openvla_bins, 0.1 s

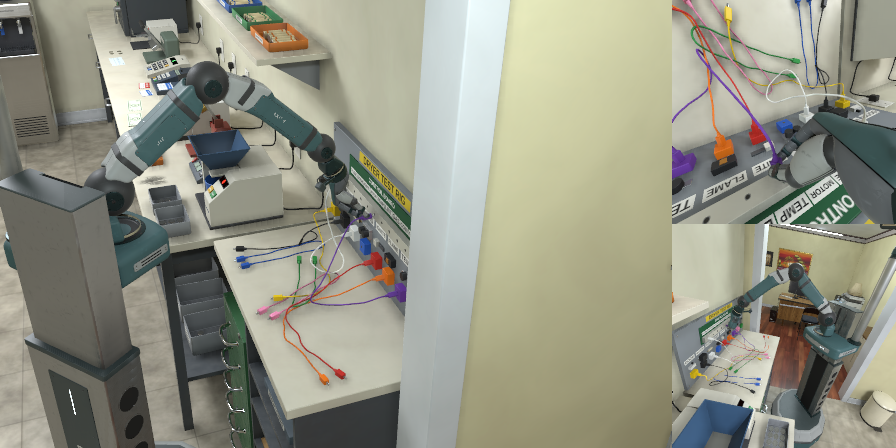R 75 -25 1959, 77 64 8, -32 27 91, 2, tips 16 36 125, 15 59 126, 7 45 62. Base. Camera 2007, 0 -87 -50

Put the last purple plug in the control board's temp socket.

130 127 128 127 127 128 0 128 128 128 128 128 128 128 128 128 128 128 128
